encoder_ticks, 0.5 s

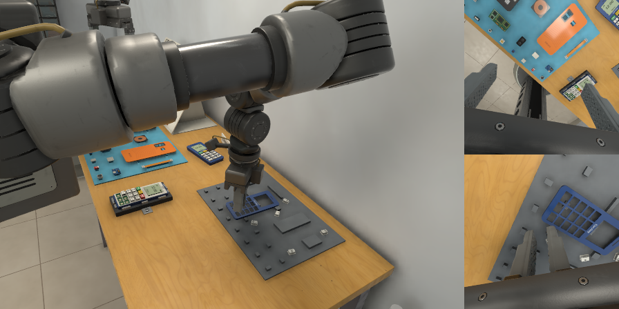R joints 102 24 -123 115 -60 -1 -124, 457 -194 909, -1 0 -100, 86 51 -1, 15. L joints 143 40 -117 134 -70 35 -157, 381 264 1173, 0 0 -100, 39 -92 0, 110. Torso joints 773. Base. Camera 48 -606 1384, 58 64 -51, 76 -65 5
3205,2323,644,3352,1367,2036,639,15,3670,2504,722,3569,1254,2443,264,110,773,0,0,2048

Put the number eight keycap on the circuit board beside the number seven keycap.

3184,2358,614,3285,1393,2035,458,15,3670,2504,722,3570,1254,2442,265,110,773,0,0,2048
